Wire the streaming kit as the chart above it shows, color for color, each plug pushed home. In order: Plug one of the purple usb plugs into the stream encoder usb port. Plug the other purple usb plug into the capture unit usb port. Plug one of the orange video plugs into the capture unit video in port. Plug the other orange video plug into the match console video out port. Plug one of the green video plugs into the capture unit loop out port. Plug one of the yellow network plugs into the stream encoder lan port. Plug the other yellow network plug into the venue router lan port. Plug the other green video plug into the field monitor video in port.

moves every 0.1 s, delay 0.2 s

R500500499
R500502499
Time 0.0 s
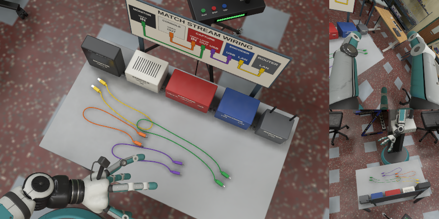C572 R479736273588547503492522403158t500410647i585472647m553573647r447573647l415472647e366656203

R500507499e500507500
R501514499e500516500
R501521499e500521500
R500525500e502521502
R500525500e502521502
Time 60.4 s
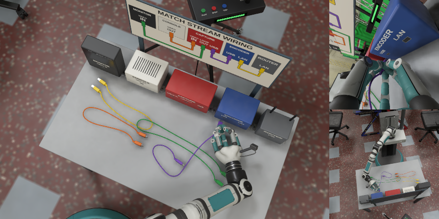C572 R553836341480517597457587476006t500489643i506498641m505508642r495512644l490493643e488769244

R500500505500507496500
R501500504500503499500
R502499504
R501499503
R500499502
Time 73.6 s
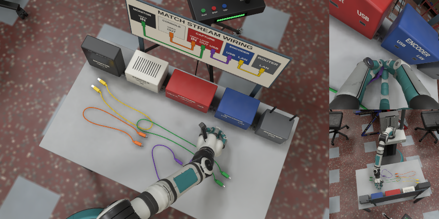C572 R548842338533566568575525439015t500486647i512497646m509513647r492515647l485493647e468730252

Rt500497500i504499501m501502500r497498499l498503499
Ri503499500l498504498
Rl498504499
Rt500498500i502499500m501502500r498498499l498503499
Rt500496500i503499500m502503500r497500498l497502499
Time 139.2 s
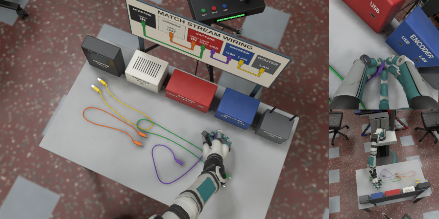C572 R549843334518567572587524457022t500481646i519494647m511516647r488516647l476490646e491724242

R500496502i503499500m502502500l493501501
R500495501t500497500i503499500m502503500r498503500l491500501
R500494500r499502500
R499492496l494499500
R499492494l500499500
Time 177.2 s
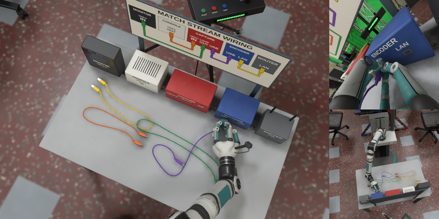C572 R557838347502516599480597485007t500489642i498501641m506508643r495513644l490493645e506749245

Rt500494503i506500504m502501501r496498500l500505500
Rm502501501l500505499
Rt500496502
Ri503500501
Rt500507496i493504494m493490493r505487493l512507492
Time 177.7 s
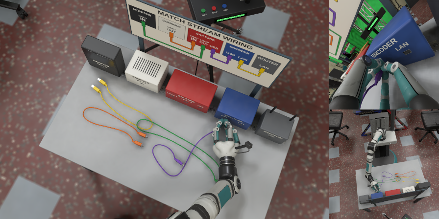C572 R557838347502516599480597485015t500484645i501500643m510510645r493515645l487493646e506749244

Rt500514492i484507487m487483486r510480486l521510485
Rt500515491i483507485m486481484r511478484l523511483
Rt500508496i492505493m492488491r506485491l515509490
Rt500501500i501502500m498496497r500492497l506506496
Rt500496502i507500504m502501501r496498501l499504500
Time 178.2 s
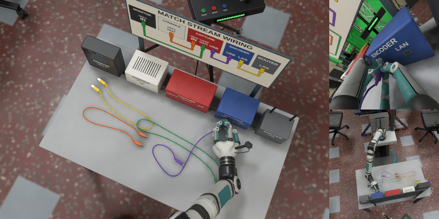C572 R557838347502516599480597485009t500487643i498500640m507508643r496513644l490493644e506749244

Rr496497500
Rl500504499
Rt500502499i502502500m497497498r500493497l504505497
Rt500509495i491505492m491488491r507485491l514508490
Rt500516491i483508485m486481484r512478484l523511483
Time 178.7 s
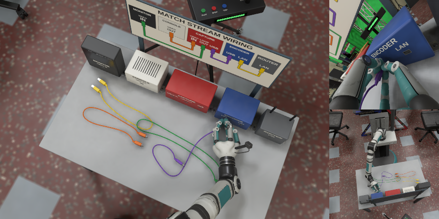C572 R557838347502516599480597485015t500484645i502499643m510510645r493515646l487493646e506749244

Ri485507487
Rt500506496i495504495m493490492r504487492l512508491
Rt500499500i503501502m498497498r498494498l504505498
Rt500496502i508500505m501501501r495498501l499504501
Rl499504500
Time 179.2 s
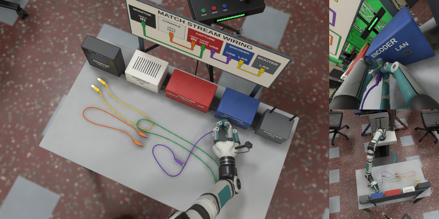C572 R557838347502516599480597485009t500488643i498501640m509508644r497513644l490494644e506749244

Rt500498501m499500500r497496500
Rt500506497i496503497m493492494r504488494l511507493
Rt500513492i486506488m487484486r510481486l520510485
Rt500515491i484507485m485481483r511478484l523511483
Rt500509495i492505492m490486489r506483489l516509488
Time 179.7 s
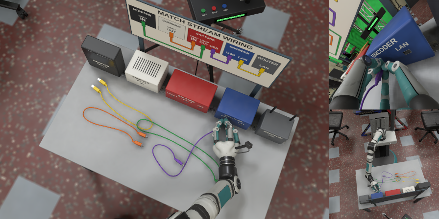C572 R557838347502516599480597485012t500486644i500500641m509510645r496514645l489493645e506749244

Rt500501499i501502500m495494496r500491496l507506495
Rt500495502i508500505m500501501r495498501l499504500
Ri508500505
hold
Rt500504498i499503499m493493495r502490495l508506495
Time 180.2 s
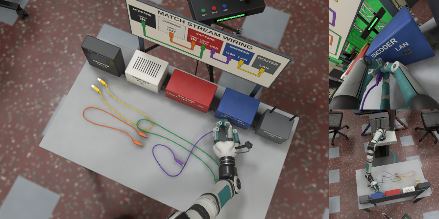C572 R557838347502516599480597485014t500485644i501500641m511510646r495515645l488494646e506749244

Rt500512493i489506490m487485487r508482488l518509487
Rt500515491i484507485m485481483r511478484l523511483
Rt500508495i492505493m490486489r506484490l515509489
Rt500501500i502502501m495495496r499491497l506506496
Rt500495502i509500505m500501500r494498501l499503500
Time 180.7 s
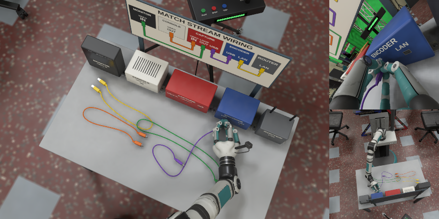C572 R557838347502516599480597485009t500488642i498501639m509508644r498513643l490494644e506749244

Rt500496502m499501500l499504500
Rr496496500
Rt500504498i499502499m493493495r502490495l509506495
Rt500512494i488506491m487484488r508482488l518509488
Rt500515491i484507486m485480483r511478484l523511483
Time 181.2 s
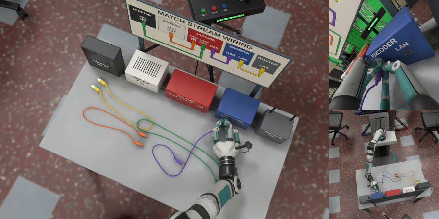C572 R557838347502516599480597485015t500484644i503500642m511511646r494515645l487494646e506749244

Rt500508495i492505493m490486489r506484490l516509489
Rt500501500i502502501m495495496r499492497l507506496
Rt500495502i509500505m499501500r494498501l499504500
Rt500496502m499501500
Ri508500505
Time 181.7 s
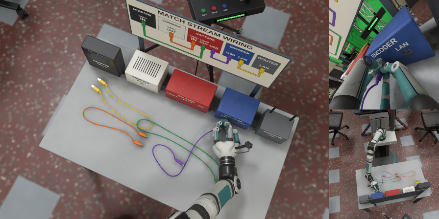C572 R557838347502516599480597485010t500487643i499501639m509509644r497513644l489493645e506749244

Rt500504498i499502499m493493495r502490495l509506494
Rt500512493i489506491m487485487r508482488l519509487
Rt500515491i484507486m485480483r511478484l523511483
Rt500508495i493505494m490486489r506484490l515509489
Rt500501500i502502501m495494496r499492497l506506496
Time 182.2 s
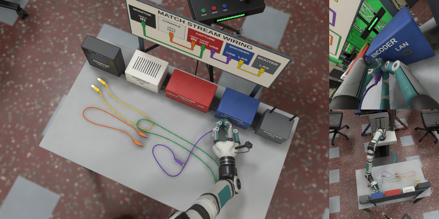C572 R557838347502516599480597485009t500488643i499501639m508509644r496513644l490493644e506749244

Rt500496502i509500505m499501500r494498501l499504500
Rt500496502m499501500
Ri508500505r496497500
Rt500504498i499502500m493493495r502490496l509506495
Rt500511494i489506492m487484488r508482489l518509488
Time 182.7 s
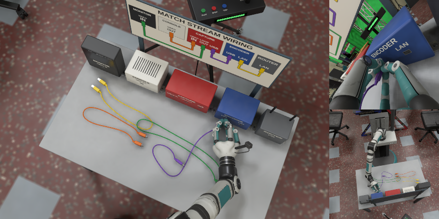C572 R557838347501516599480597485015t500484645i503500641m510511646r494515645l487493646e506749244

Rt500515491i484507486m485480483r511478484l523511482
Rt500509495i492505493m490486489r506484490l516509489
Rt500501500i502502501m495494496r500492497l507507496
Rt500496502i509500505m499501500r495498501l499504500
Ri509500505m499501500
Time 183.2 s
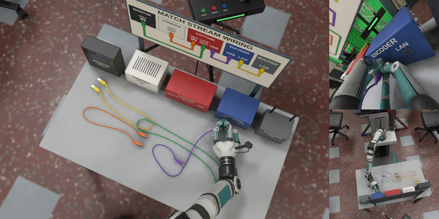C572 R557838347502516599480597485008t500488643i498501639m509508644r497513644l490493645e506749244

hold
R499499499500500499500t500504497i500502499m493493494r501490495l509507494
R498497497496497491500t500511493i489506491m487484487r508483488l519510487
R497494495491493482500t500514491i484507486m485480483r511479484l523511482
R496491493488492477500t500508496i493505494m490487490r505485491l515509489
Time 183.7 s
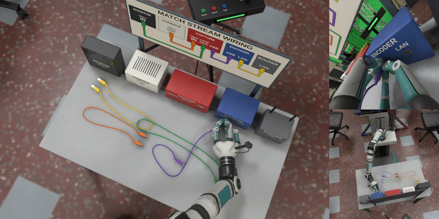C572 R557838347501516599481597484012t500486644i502500641m509510645r495514645l488493645e505748244

R495493493487492476500t500500501i503502502m496495497r499492498l506506496
R495495494487491476500t500495502i509499505m499501500r494498501l499504500
R495496494488491476500
R495497494488491476500i508500505r496497500
R494498494487491476500t500505498i498503499m493492494r503489495l510507494
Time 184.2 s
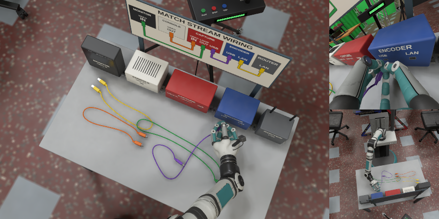C572 R555836343498538593526590464013t500485644i500500640m510510645r495514645l488493646e501736242

R494499494487491476500t500513493i487506490m487484487r509481487l519510486
R494501494488492476500t500515492i483508486m485480484r511478484l523511483
R493503494488492476500t500508496i493505494m491487491r505485491l515509490
R492505494488491476500t500501500i503502501m496495497r499492497l505506496
R493507494488491476500t500496502i509500505m500501500r495498501l499504500
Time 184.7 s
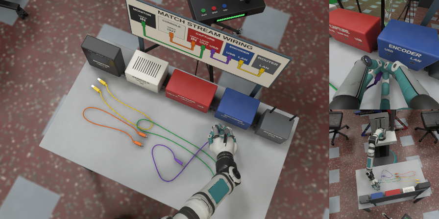C572 R552837340507558581570555454009t500488643i498501639m508509644r496513644l490494644e494727241

R494509494488492477500
R496509496492495485500t500497501
R498508498t500501499i503501501m496496497r500493497l505505497
R499508499499500499500t500509495i492505494m490487490r507485491l515508490
R500506499t500515491i483507486m485480483r512478484l523511483
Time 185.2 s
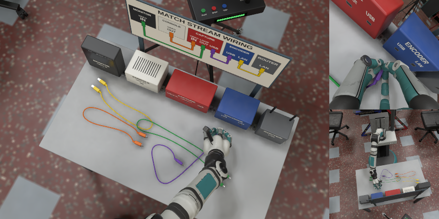C572 R550841338518567572587523457016t500484645i504500642m510512646r493515646l487493646e490725243

R500504499t500512493i487506490m488483486r509481487l519511486
R500502499t500506496i496504496m491488491r505486491l513509490
Rt500503498i501502499m494492494r503490494l509508493
Rt500497501i513498505m499499499r498497499l499505499
R500496501t500491503i523495507m504507502r492504502l490502502
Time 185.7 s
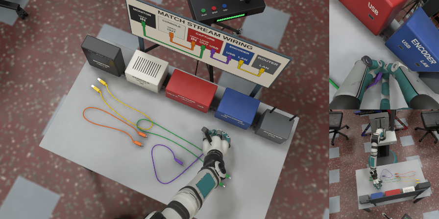C572 R550844338518567572587523457009t500488643i498501638m508509644r496513644l490493644e491726244

R500492503t500493503i522496508r493503503l490502503
R500492503t500492502i520496506m503507501r491505502l488501502
R500494501t500497501i508498503m502504501r493502502
R500494499t500495500i506497501m503505501r492505501l491498500
R499492497t500498500i502498500m502503500r498501500l498499500
